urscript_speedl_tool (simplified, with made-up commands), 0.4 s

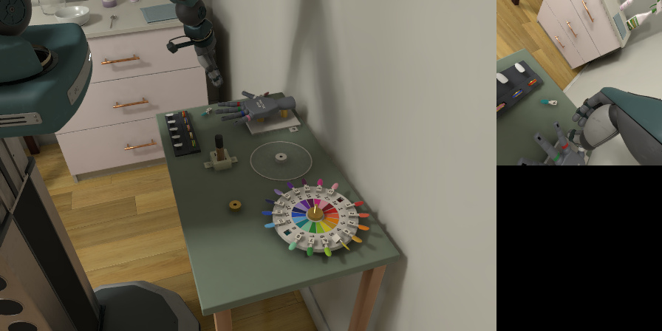R -105 595 1096, 37 89 -27, -14 34 93, 16, tips 15 31 123, 21 62 125, 4 63 125. Base. Camera 1517, -1 64 77, 100 2 0

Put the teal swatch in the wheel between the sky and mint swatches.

speedl(in_tool([-0.012, 0.033, 0.013, 0.49, 1.07, 0.97]), a=5)
rq_move(202)
set_thumb([0.000, 0.000, 0.000])
set_index([0.000, 0.000, 0.000])
set_middle([0.000, 0.000, 0.000])
set_base([0.000, 0.000, 0.000])
